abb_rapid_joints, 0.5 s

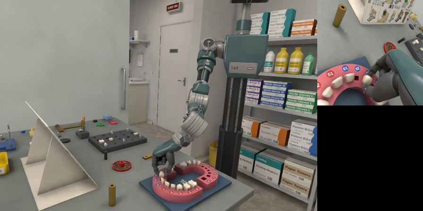R joints 32 2 -12 59 -29 -92 92, 607 -224 56, 1 1 -100, 11 -99 -1, 7, tips 15 32 124, 15 63 126, 6 45 63, -10 43 56, -22 42 51. Torso joints 906. Base. Camera 1257 -6 459, -92 -34 -21, -36 93 4
MoveAbsJ [32.5,1.5,-11.5,58.9,-29.1,-91.5,92.0], vmax, fine, tool0;
g_MoveTo 6.7;
Set_thumb [15.2,32.0,124.2];
Set_index [15.2,62.7,125.6];
Set_middle [6.3,44.8,63.0];
Set_ring [-10.1,43.3,55.7];
Set_little [-22.0,41.6,50.8];
Set_torso [905.5];
Set_base [0.0,0.0,0.0];

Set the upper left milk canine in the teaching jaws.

MoveAbsJ [32.4,1.6,-11.4,59.4,-29.1,-91.9,91.8], vmax, fine, tool0;
g_MoveTo 10.1;
Set_thumb [15.0,29.0,124.1];
Set_index [15.1,65.5,125.5];
Set_middle [6.2,44.3,63.3];
Set_ring [-10.2,43.6,55.5];
Set_little [-21.7,41.6,50.8];
Set_base [0.0,0.1,0.0];
